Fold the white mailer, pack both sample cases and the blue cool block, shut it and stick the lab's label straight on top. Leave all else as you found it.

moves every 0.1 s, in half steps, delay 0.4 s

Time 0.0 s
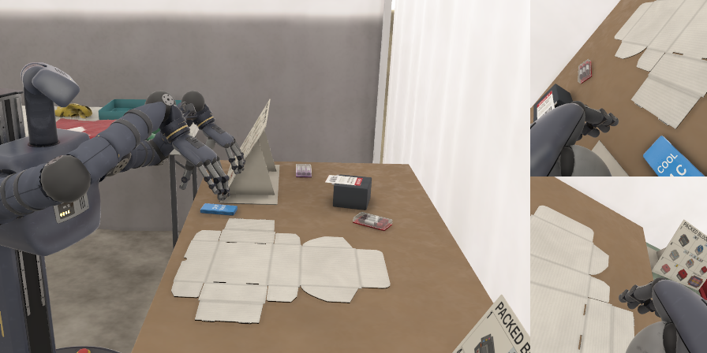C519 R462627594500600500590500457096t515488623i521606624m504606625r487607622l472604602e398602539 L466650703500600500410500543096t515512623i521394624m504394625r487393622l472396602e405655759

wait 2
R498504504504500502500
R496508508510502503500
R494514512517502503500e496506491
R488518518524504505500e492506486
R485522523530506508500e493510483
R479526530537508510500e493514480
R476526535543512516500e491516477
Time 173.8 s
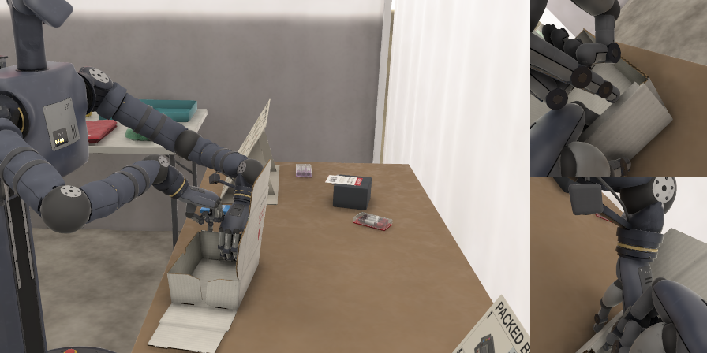C519 R464661612516599504596484522000t521544581i518547624m507544575r490540566l478539560e400615530 L477680613500600500537500593006t515455624i521433625m504435625r488435621l473436609e442631697

R496532498
hold
R498532497i499505502
Ri499504501
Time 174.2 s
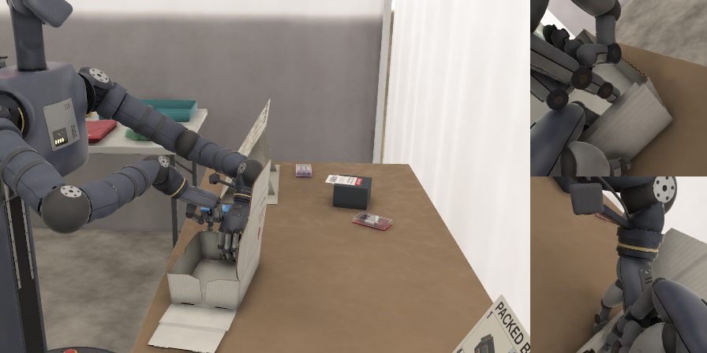C519 R464661612516599504596484522000t521544581i517547624m507544575r490540566l478539560e400615530 L477680613500600500537500593006t515455624i521433625m504435625r488435621l473436609e442631697

Ri499505502
Lt501495498i500505499
Ri499506502
hold
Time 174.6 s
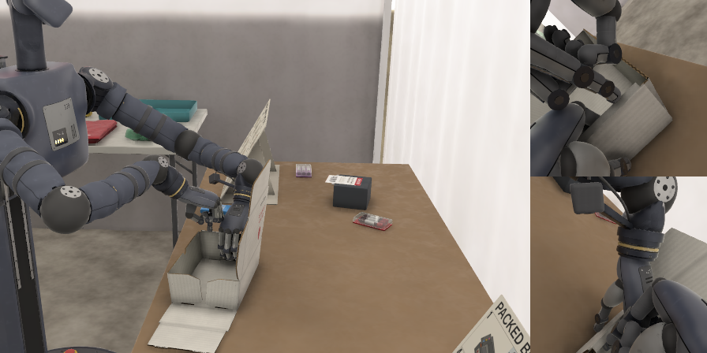C519 R464661612516599504596484522000t521544581i517546624m507544575r490540566l478539560e400616530 L477680613500600500537500593006t515455624i521433625m504435625r488435621l473436609e442631697

R495534496i499505502 Lt502494498
hold
R496536498
hold
R498538497
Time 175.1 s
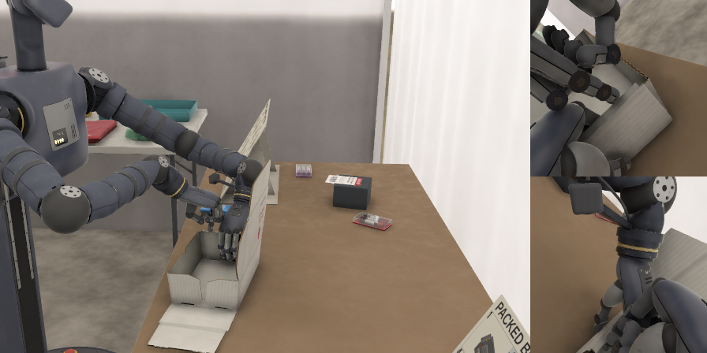C519 R464661612516599504596484522000t521544581i517547624m507544575r490540566l478539560e400616530 L477680613500600500537500593006t515455624i521433625m504435625r488435621l473436609e442631697

Ri499506502
hold
R496540498
Ri499507502
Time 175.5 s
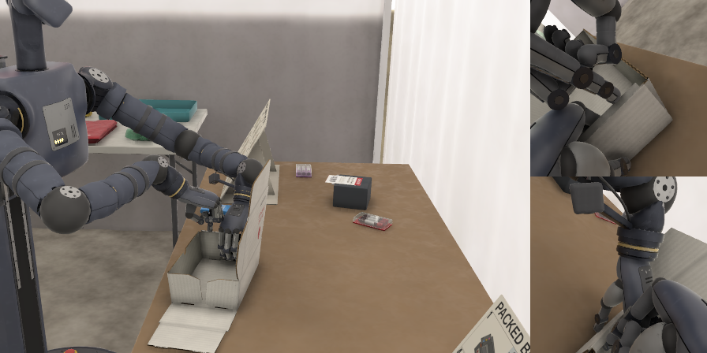C519 R464661612516599504596483522000t521544581i517547624m507544575r490540566l478539560e400616530 L477680613500600500537500593006t515455624i521433625m504435625r488435621l473436609e442631697

hold
hold
Ri498508502 L503502500
hold
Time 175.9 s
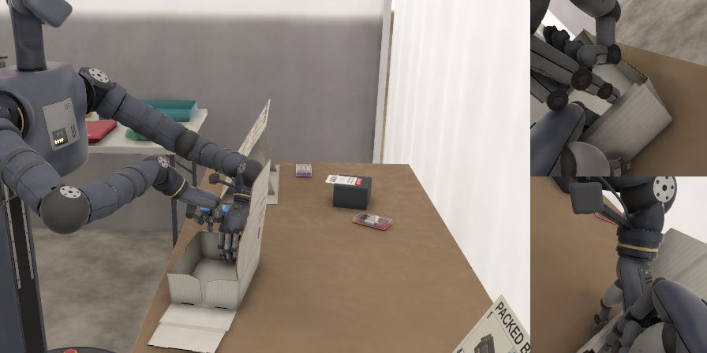C519 R464661612516599504596483522000t521544581i517546624m507544575r490540566l478539560e400616530 L477680614500600500537500593006t515455624i521433625m504435625r488435621l473436609e442631697

R496536498i498509502
R498530497
R499522498i498509503
R499512498
R498500501
R501486502i499506501e508486501
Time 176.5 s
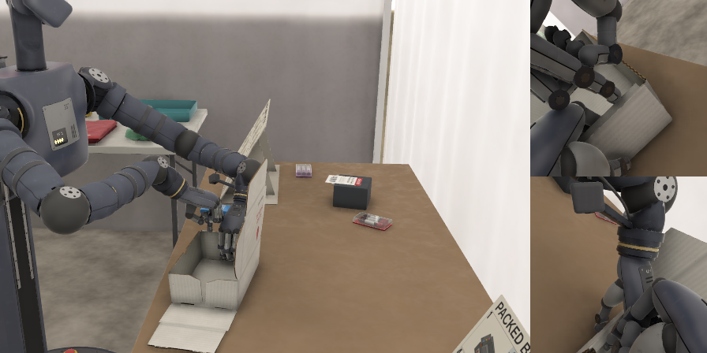C519 R463662612516599504596483522000t521544581i517547624m507544575r490540566l478539560e400616530 L477680614500600500537500593006t515455624i521433625m504435625r488435621l473436609e442631697

R504466502i499508502e512476499
R501448502i500498500e512466496
R498454501i501495499e508474497
R498474501
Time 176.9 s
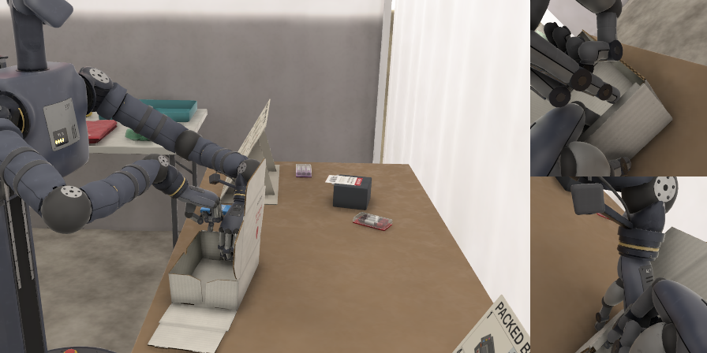C519 R463661612514599503596486522000t521544581i517551625m507544575r490540566l478539560e400615530 L477680614500600500537500593006t515455624i521433625m504435625r488435621l473436609e442631697

Ri501494498
hold
R500502500 Lt500496499
Ri500498500 Lt500498499i500504499
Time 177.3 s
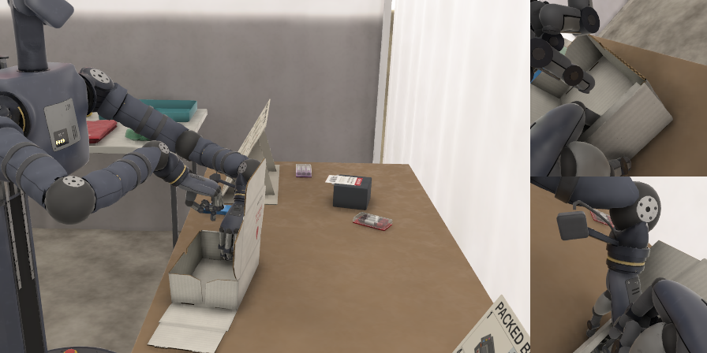C519 R463653612514599503596486522000t521544581i516554626m507544575r490540566l478539560e402610529 L477680614500600500537500593006t516455624i521433625m504435625r488435621l473436609e442631697

hold
R500502500 Lt501497499
Ri500501500
R500502500
hold
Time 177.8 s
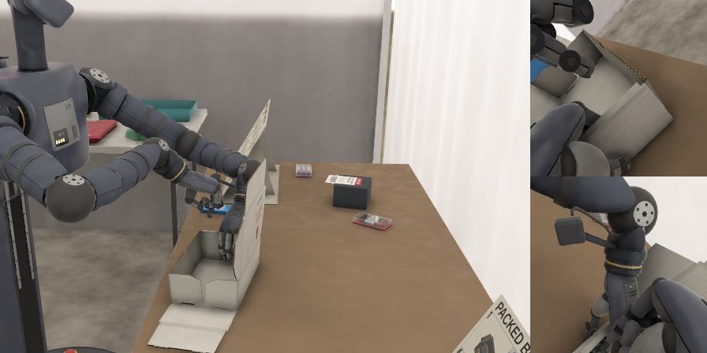C519 R463652612514599503596486522000t521544581i517548624m507544575r490540566l478539560e403610530 L477680614500600500537500593006t515455624i521433625m504435625r488435621l473436609e442631697

Ri500498500
R499500496 Lt500497499i500503499
R493496473500492500500i500498500 Lt500499500i500501500m500501500
R487492445500484500500i500501501 Lt500501500i500499500m500499500r500499500l500499500
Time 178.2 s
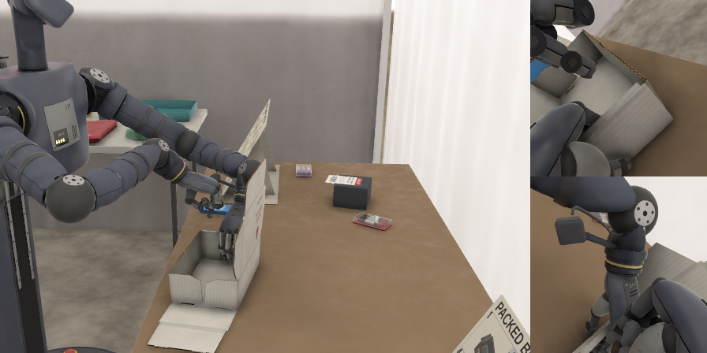C519 R463652612514599503596486522000t521544581i517548624m507544575r490540566l478539560e403610530 L477680614500600500537500593007t516455624i521433625m504435625r488435621l473436609e442631697

R484488416498476501500 Lt500502500i500498500m500498500r500497500l500497500
R479486402500472503500 Lt500504500i500497500m500496500r500496500l500496500
R477484393500470503500e413448424 L500498500t500505500i500496500m500495500r500495500l500495500
R478484390498468504500e414446436 Lt500520500i500489500m500488500r500488500l500489500
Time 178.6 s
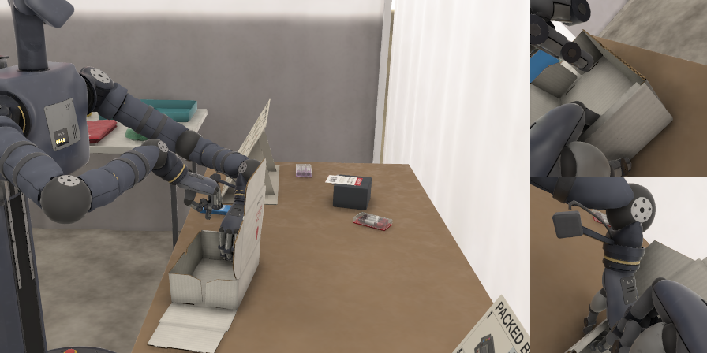C519 R462652609513599503596486526000t521544581i517546624m507544575r490540566l478539560e401609527 L477680614500600500537500593007t515456624i521432625m504435625r488435621l473436609e442631697

R478484390498468504500 L496498495502496499500t500528501i500481500m500483501r500486501l500483500
R478486390500466503500 L493498490503494498500t500533500i500476500m500480501r500481501l500480499
R479492389500464503500 L490496483503490498500t500531500i500478500m500476501r500473500l500479496
R479498389500462503500 L490496480503488498500t500524499i500485499m500479500r500479500l499483494e505494496
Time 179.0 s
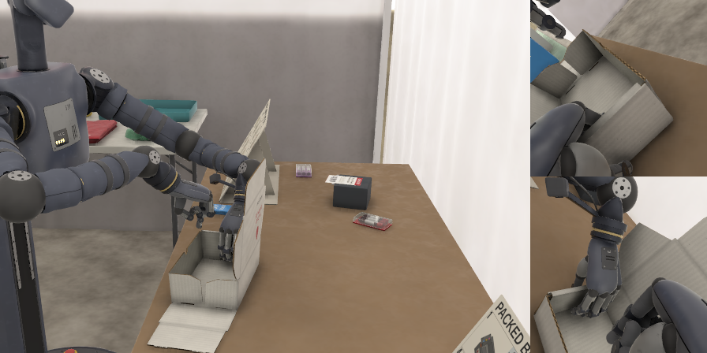C519 R458649588511599505588488545000t521544581i517548624m507544575r490540566l478539560e385601511 L477680614500600500537500593016t515460624i521428625m504430625r488430621l473431609e442631697

R482506392501456502500 L491500484504490499500t500516499i500492499m500486499l499490496
R484514396502452499500 L495504489504492499500i500496499r500496499l499495497
R485522400503448498500 L498510494i500499500m500500499r500499499
R486524402505448496500 L499514498i500501500m500502500
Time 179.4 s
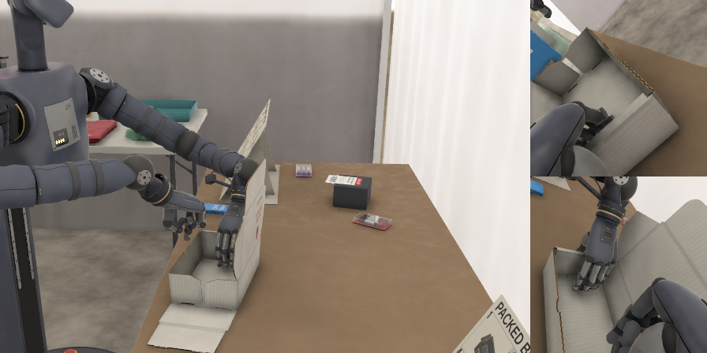C519 R454646564508600506575490566000t521545581i517548624m507544575r490540566l478539560e368594502 L476679611501600502532498595082t515499625i521400626m504404626r488403623l473405607e442631697

R489520417505456496500 L500512500
R493516439503466498500 L500514503
R495510466500480500500
hold
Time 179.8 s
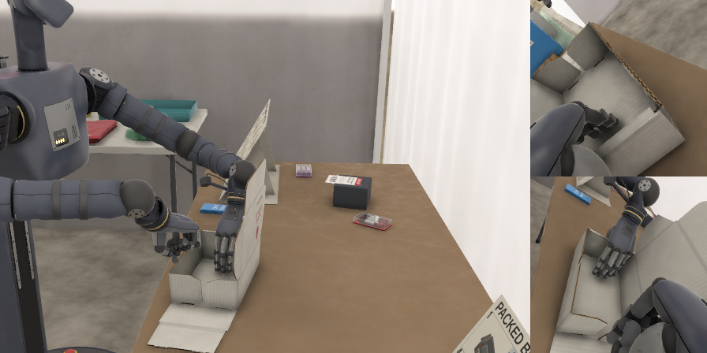C519 R450650541505599510548488587000t521545581i517548624m507544575r490540566l478539560e362597501 L475680609501600505527495596096t515510624i521395625m504395625r488395621l473400605e443630696

hold
R503500500
R503502500500500500500
R502502499t500500506i499507502 Lm500501502
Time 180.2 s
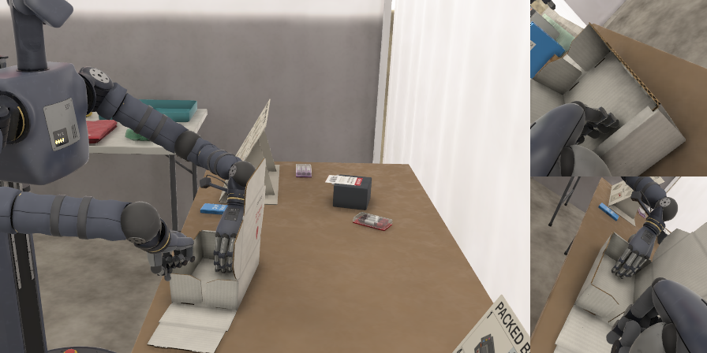C519 R449652530504599514529486595000t521545581i517548624m507544575r490540566l478539559e365600502 L474681609501600503527497596096t515510624i521397625m504396625r488395621l473401605e442631696

Rt498493527i497525505
R502500499t496470542i497543503
Rt495452536i499547498l501500500
Rt496451516i500535495
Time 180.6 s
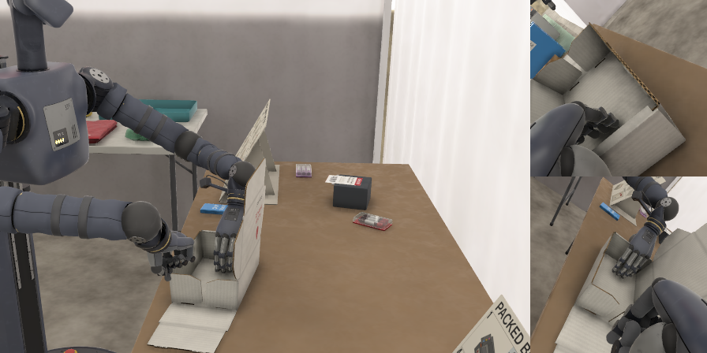C519 R449652531504599513529486595000t521545581i517548624m507544575r490540566l478539559e366600502 L474681609501600503527497596096t515510624i521397625m504396625r488395621l473401605e442631696

Rt499471501
Rt499486497
hold
Rt500497499
